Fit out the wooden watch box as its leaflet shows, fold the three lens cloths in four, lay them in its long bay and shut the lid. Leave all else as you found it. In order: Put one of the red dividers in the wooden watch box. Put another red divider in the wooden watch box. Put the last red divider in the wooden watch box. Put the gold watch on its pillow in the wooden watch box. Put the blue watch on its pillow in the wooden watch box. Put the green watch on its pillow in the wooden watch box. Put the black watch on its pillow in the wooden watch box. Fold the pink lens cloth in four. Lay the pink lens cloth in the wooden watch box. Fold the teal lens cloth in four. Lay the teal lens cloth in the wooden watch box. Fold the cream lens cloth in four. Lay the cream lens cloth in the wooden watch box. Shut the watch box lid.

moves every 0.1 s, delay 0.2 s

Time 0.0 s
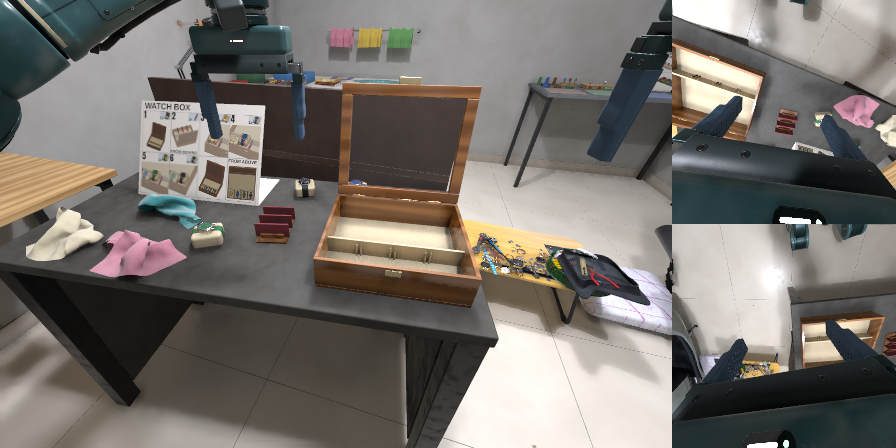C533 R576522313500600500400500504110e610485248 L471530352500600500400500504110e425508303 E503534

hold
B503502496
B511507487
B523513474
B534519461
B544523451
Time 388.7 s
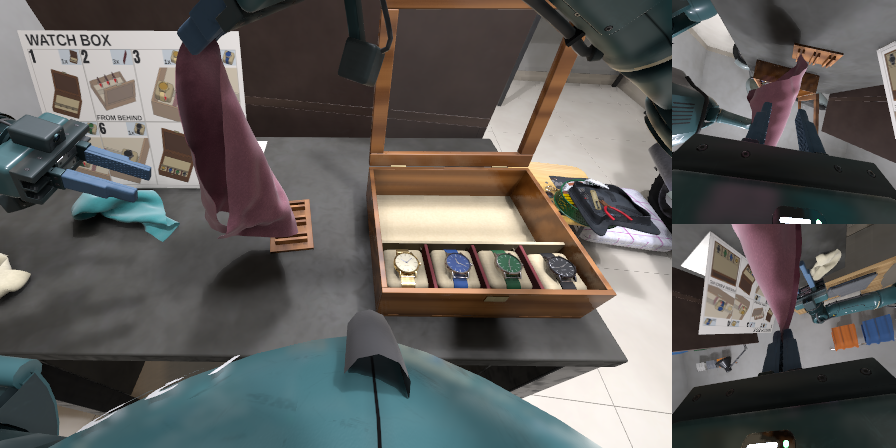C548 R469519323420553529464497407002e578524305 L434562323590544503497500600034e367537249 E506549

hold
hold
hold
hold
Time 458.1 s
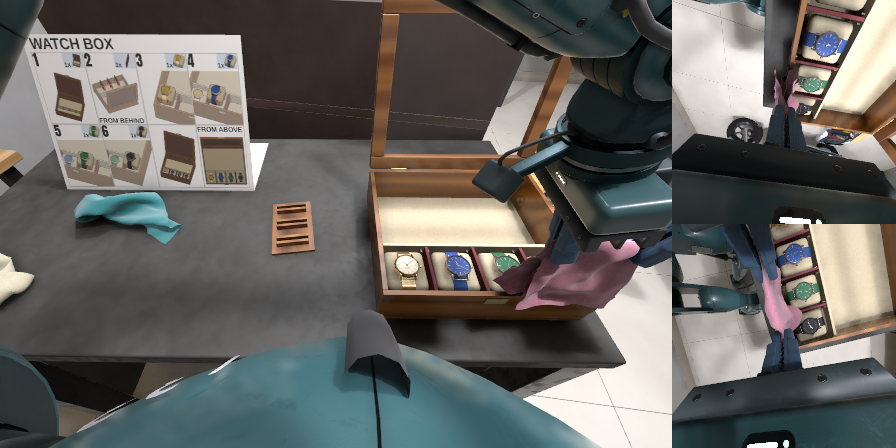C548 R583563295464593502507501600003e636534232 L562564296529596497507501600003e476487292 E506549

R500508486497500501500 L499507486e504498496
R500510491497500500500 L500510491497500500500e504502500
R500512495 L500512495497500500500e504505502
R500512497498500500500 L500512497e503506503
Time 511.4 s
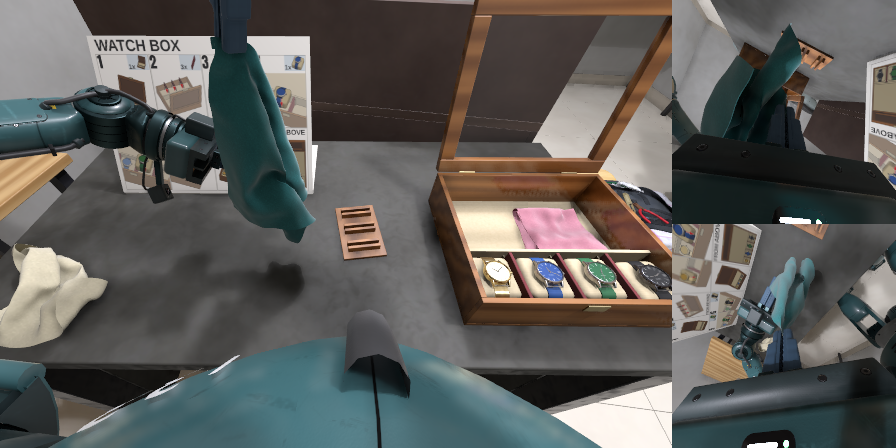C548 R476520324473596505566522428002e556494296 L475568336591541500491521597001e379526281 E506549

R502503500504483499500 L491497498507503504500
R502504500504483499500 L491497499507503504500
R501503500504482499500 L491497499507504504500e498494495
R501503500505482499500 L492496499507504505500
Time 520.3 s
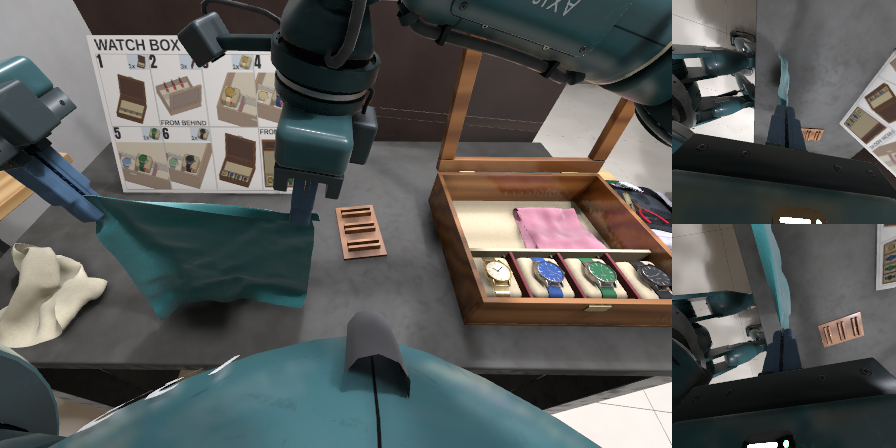C548 R491553301479598500500500600002e574521305 L438553300521598500504499600001e370523257 E506549

R500508505 L500509505
R500508506 L499508506
R501508508 L499507509
R501508510 L500507511
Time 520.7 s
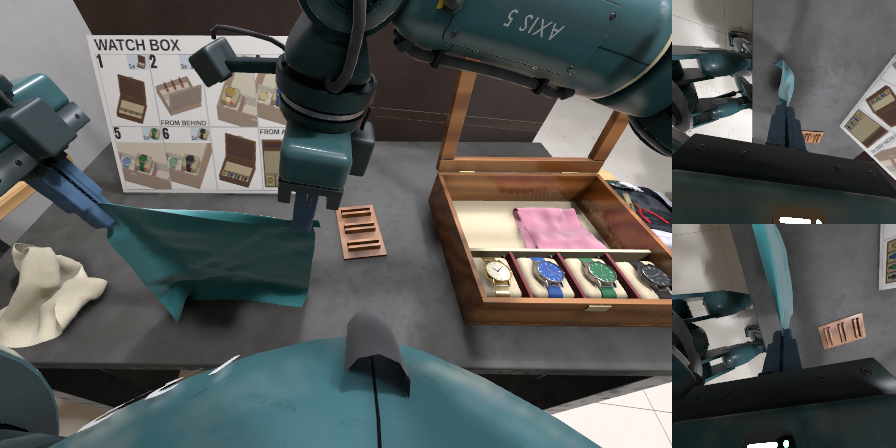C548 R491557302479598499500500600002e574523306 L438557302521598500504499600001e370524258 E506549

R501507512 L500507512
R500507512 L500506512
R500507512 L500507512
R501508512 L500507512
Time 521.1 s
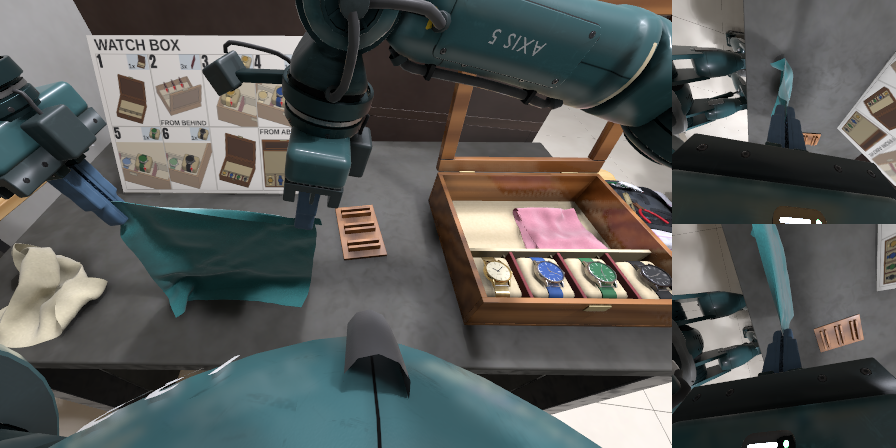C548 R491560306479598499500501600002e575525306 L438560306521598500504499600001e370523259 E506549

R501508512 L500508512
R500509512 L500508513
R500510512 L500509513
R500510512 L500510512
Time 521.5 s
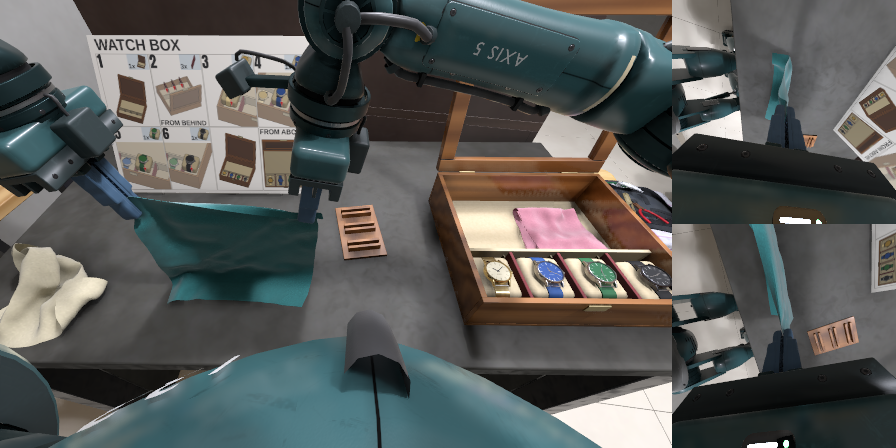C548 R491564311479598499500501600002e575527306 L438563311521598500504499600001e371522262 E506549

R500510512 L500510512
R500511512 L500510512
R501511512 L500510512
R501511512 L500510512
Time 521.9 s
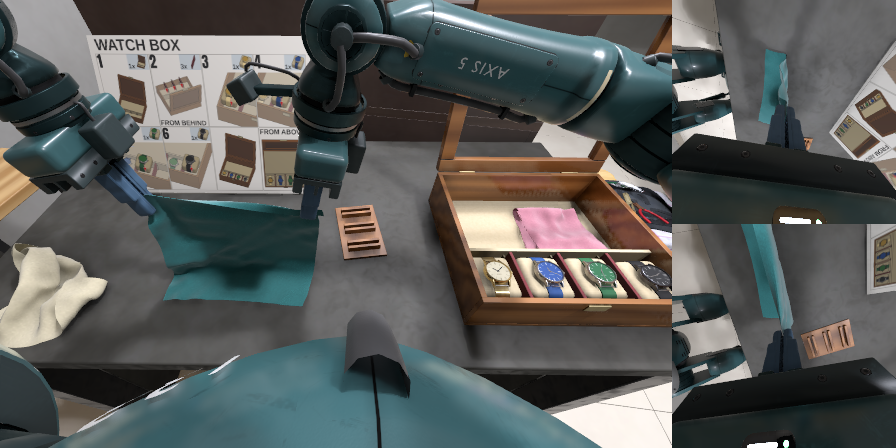C548 R491568316479598499500500600002e575530306 L438567316521598500504499600001e372521265 E506549

R500511512 L500511512
R500511512 L500511512
R500510512 L500511513
R500510512 L500510513
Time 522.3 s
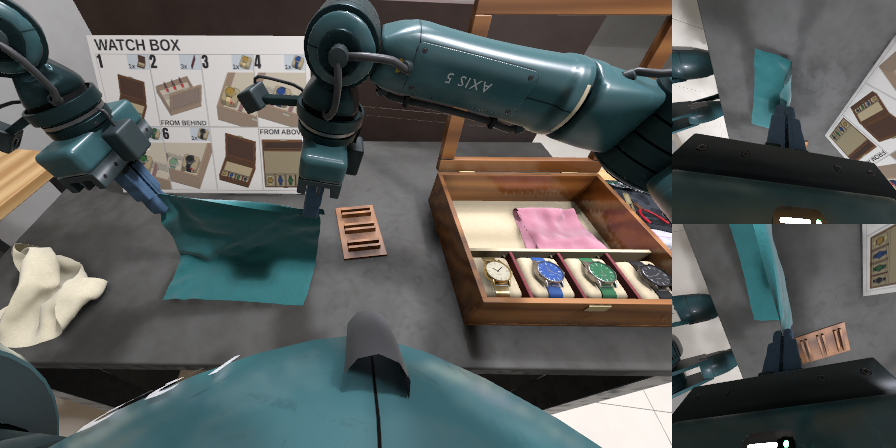C548 R491573322479598499500501600002e574532307 L438572321521598500504499600001e374520268 E506549

R501511512 L500510512
R501511512 L500510512
R500511512 L500510512
R500510512 L500510512
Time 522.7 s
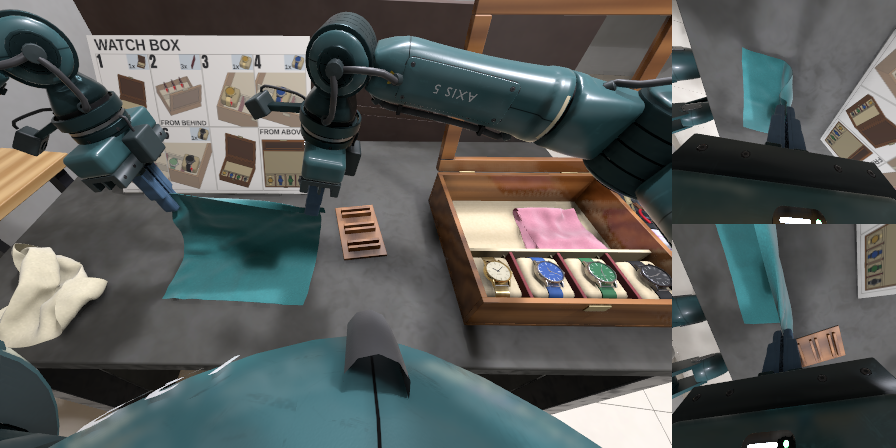C548 R491577327479598499500500600002e573535307 L438577327521598500504499600001e375519272 E506549

R500509511 L500509511
R500509509 L500509510
R500507507 L500507508
R501505506 L500505505
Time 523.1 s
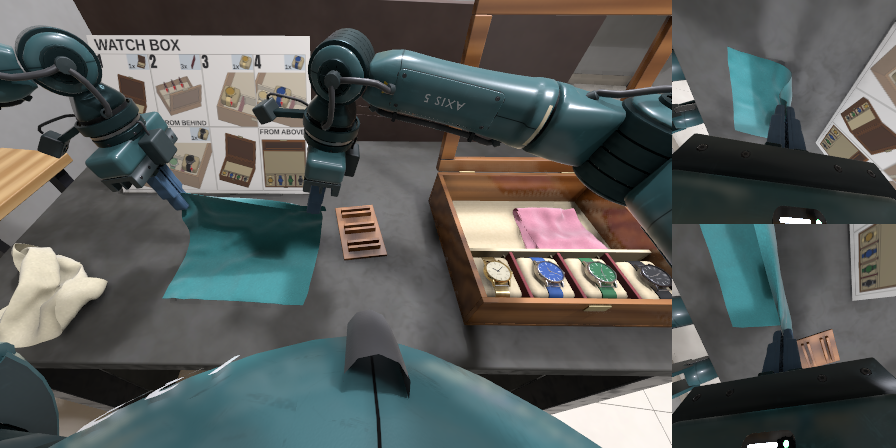C548 R491582332479598500500500600002e572537307 L438581332521598500504499600001e377519276 E506549

L500502503
hold
R500500500
hold
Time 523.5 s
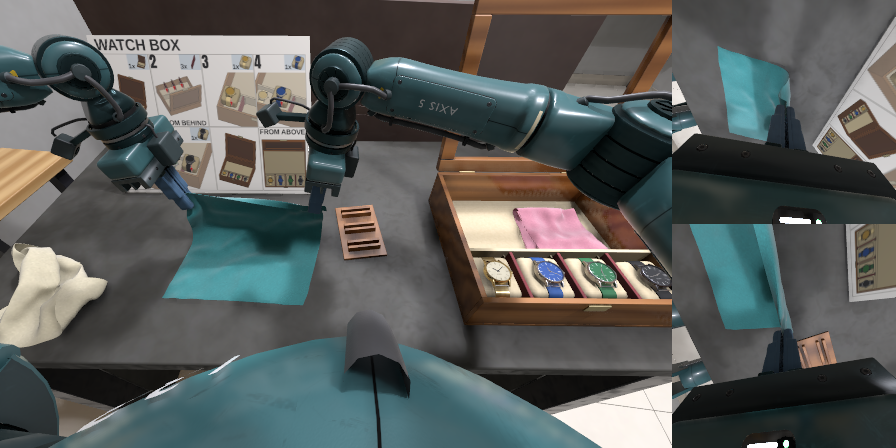C548 R491584334479598500500500600002e572538307 L438583334521598500504499600001e378519278 E506549

hold
R499500497 L499500498501500500500
R498501494502500500500 L498501495502500500500
R497502492503500500500 L496502493503500500500e492510490
R496502490504500500500 L496502492504500500500e491513488
R495503489504500500500 L495503491504500500500
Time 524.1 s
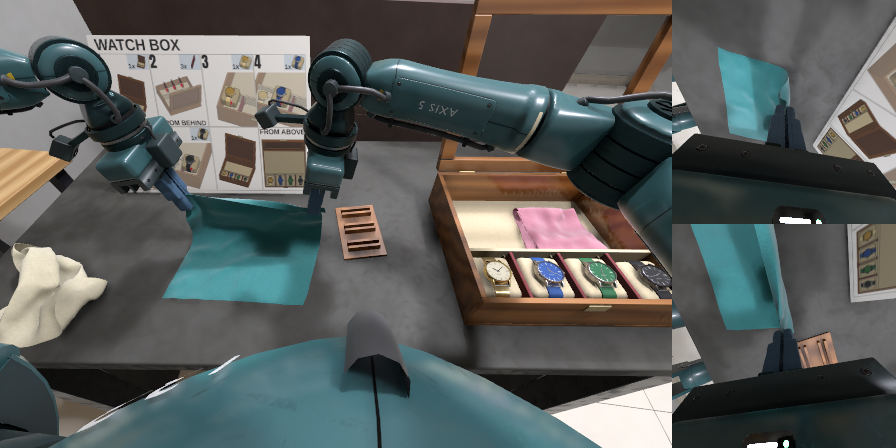C548 R491584333479598501500499600002e572538307 L438583333521598501504498600001e378519276 E506549

R496503489504500500500 L496503490504499500500
R496504489504501500500 L496504491504499500500
R496505489504501500500 L496505491504500500500
R496505489504500500500 L496506490504500500500
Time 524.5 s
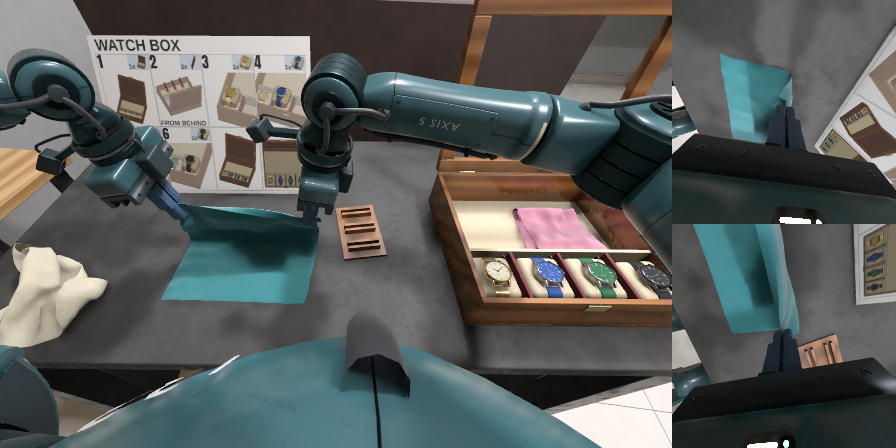C548 R489585329479598507500493600002e573538307 L436585329521598507503492600001e374524271 E506549

R496505490504500500500 L496506490504500500500
R497506490503500500500 L496506490504499500500
R497507490503500500500 L497506490504499500500
R497507490504500500500 L497507490504500500500
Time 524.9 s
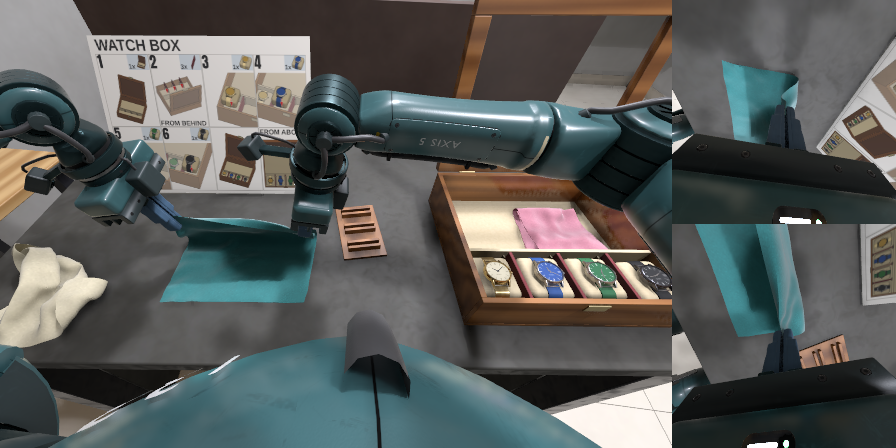C548 R487588324479597513501487599002e573539307 L434587325521597513503486599001e371528264 E506549

R496506490504501500500 L497507491504500500500
R497506491504501500500 L497507491504500500500
R497507491504500500500 L497506491503500500500
R497507492504500500500 L497507492503499500500
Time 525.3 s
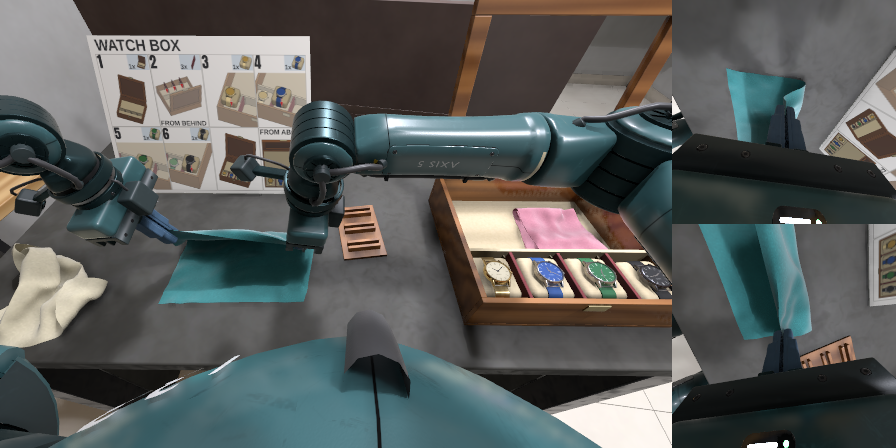C548 R486590320479596518502482598002e572539307 L433590321520596519502480598001e369532258 E506549

R498507493504500500500 L498507492504499500500
R498507493503500500500 L498507493504500500500
R498507493503501500500 L498507493504500500500
R498507493504501500500 L498508493503500499500
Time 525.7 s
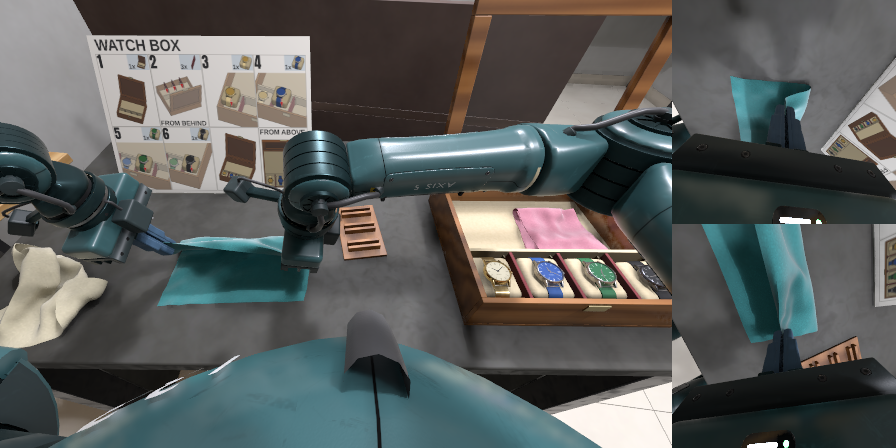C548 R485593316479595524502476597002e571540307 L432593317520595524501475597001e368536251 E506549

R498507493504500500500 L498508493503500499500
R498507493503500500500 L498507494504500500500
R498507494503500500500 L498507494504499500500
R498507495503500500500 L499507494503499500500
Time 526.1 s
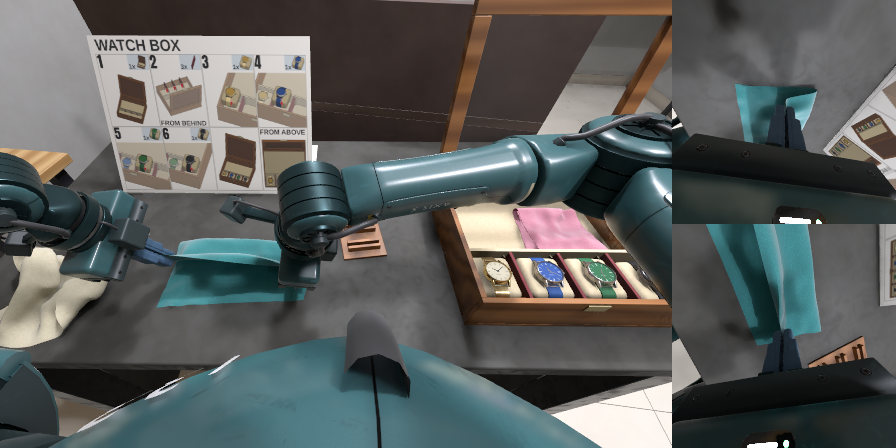C548 R484597313479593529503471596002e569542307 L431596314521593529501470595001e367540245 E506549

R499506495503500500500 L499506495502500500500e500500492
R500506495 L499506495502500500500
R499506496502501500500 L499506496
R499506496 L500506496502500500500
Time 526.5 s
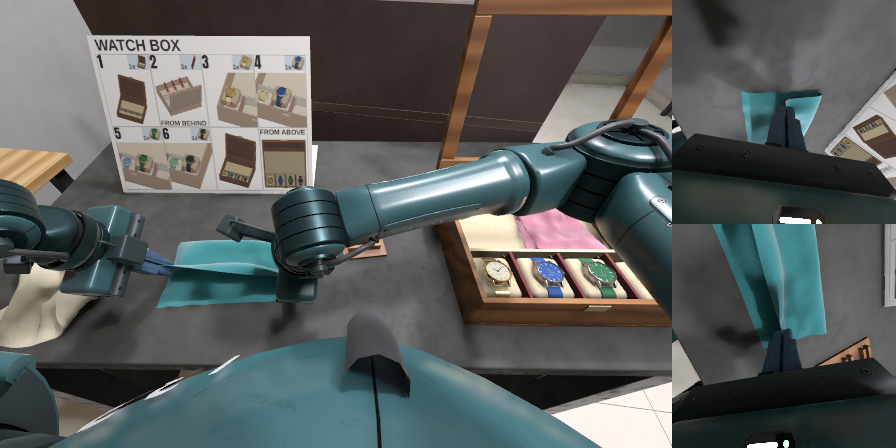C548 R483599311479592533503467594002e568543307 L431599312520592533500466594001e367542240 E506549

R499506496502500500500 L500506496502500500500
R500506496 L500506496
R500505497502500500500 L499505497501500500500e500498496
R500504498 L499504498e500496497
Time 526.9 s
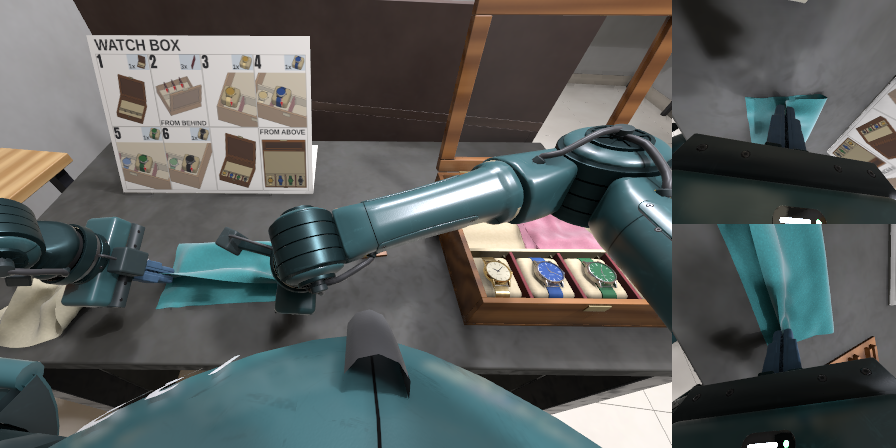C548 R483602309479591535504465593002e566545307 L430602310520591536500463593001e367542237 E506549

R500503498 L500503498501500500500
hold
hold
hold
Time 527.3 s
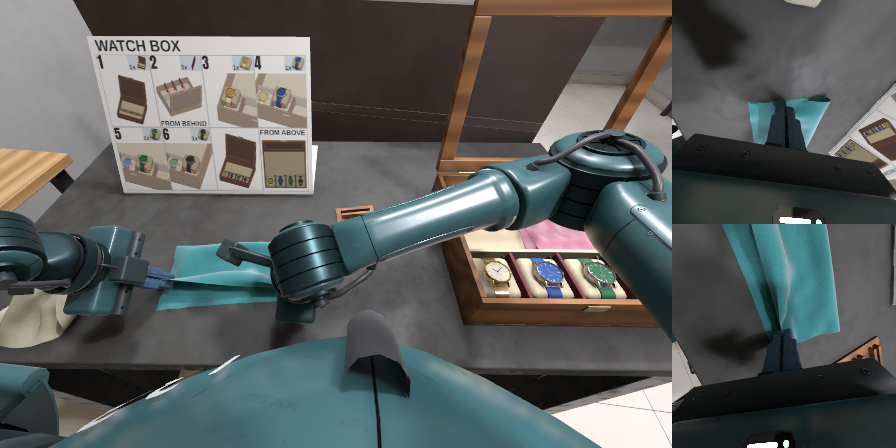C548 R483604308480591537504463593002e566546307 L430604309520591537500462593001e367542236 E506549

R500498501 L500498500
R500497501 L499496500499500499500
R500495502 L499495500497500499500
R500494502499500500500 L499494501496500499500
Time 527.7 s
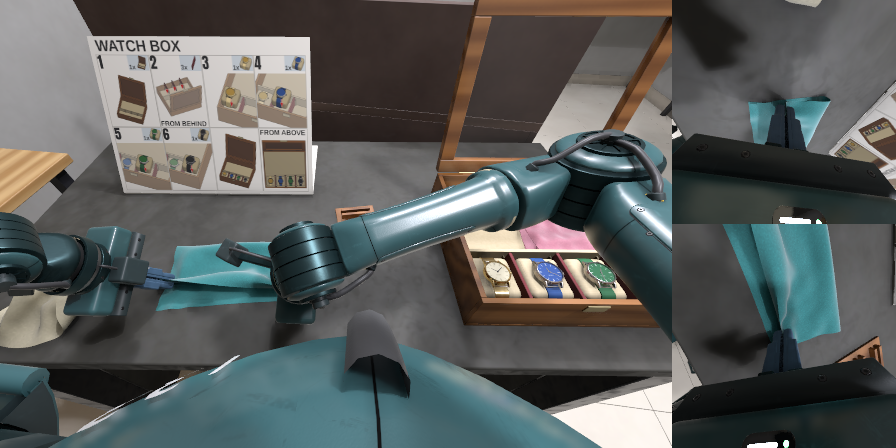C548 R483604308479591537504463593002e566546307 L430603309520591537500462593001e367542236 E506549

R500493502 L500493500496501500500
R500493502499500500500 L500492500497501499500
R500493502499500500500 L500492500497500499500
R500493502 L500493500497500499500
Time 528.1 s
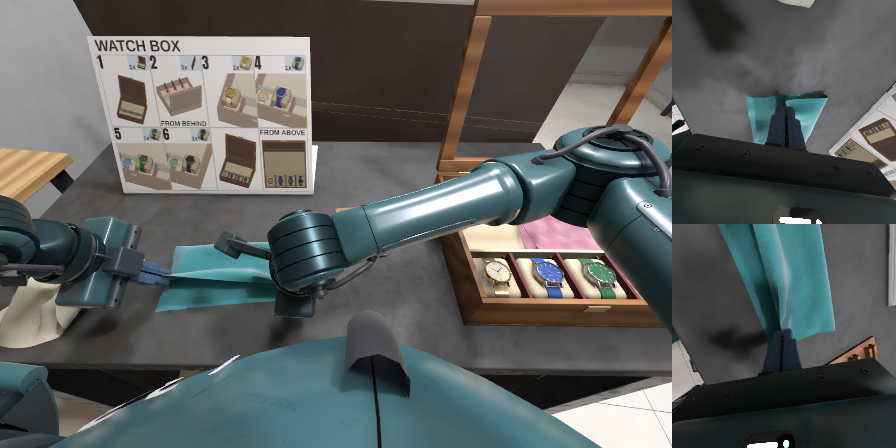C548 R483601309479591535504465594002e566544307 L430600309522592531500468595001e367541237 E506549

R500494502499500500500 L500493500496501499500
R499495502 L500494499496501499500
R499496501 L500495497496501500500
R500497500 L500496496496500500500
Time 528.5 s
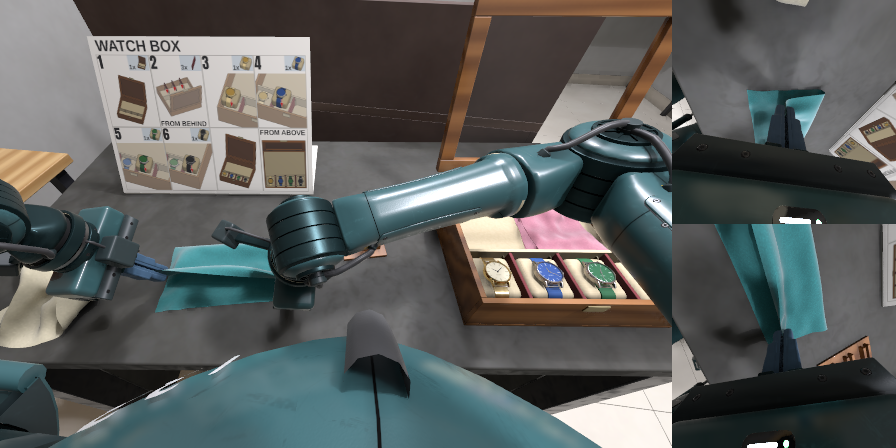C548 R483598310479592534504466594002e567543308 L430597309524593527501472596001e367541238 E506549

R500498500 L499496495497500500500
L499497494497500500500
R500501500 L500500494497501500500
R500502500 L500502496497501500500
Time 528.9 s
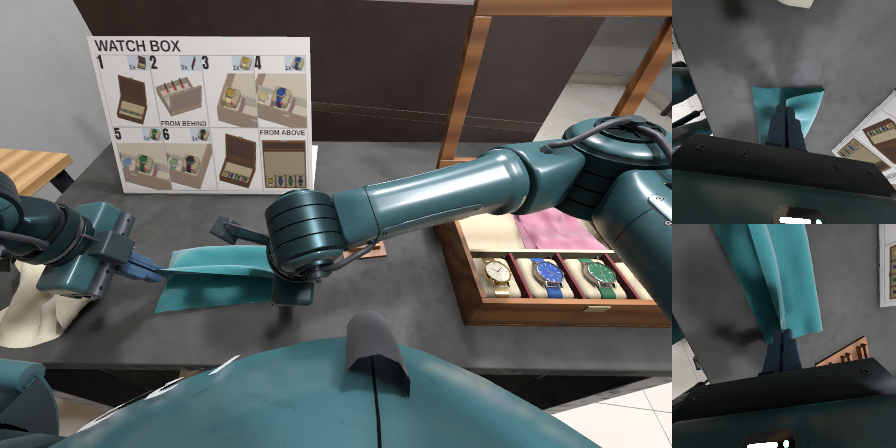C548 R483597310479592534504466594002e567542308 L430596307524595522501477597001e367541239 E506549

R500503499 L500504496498500500500
R500504499 L500505496
R500505499501500499500 L500506496499500500500
R500505499 L499506497
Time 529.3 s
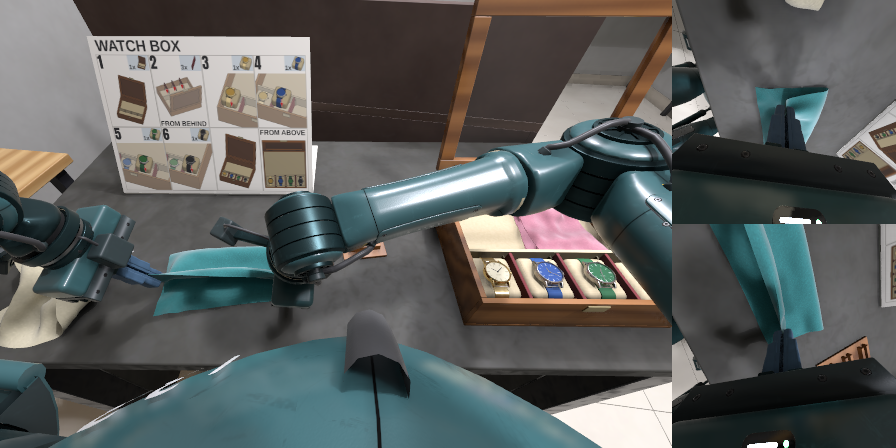C548 R483598310479592534504466594002e566543308 L430597305524595519502480598001e367541239 E506549

R500504499 L499506497
R500504500 L500505497
R500505500501500500500 L500505498
R500505499 L500505499499500500500
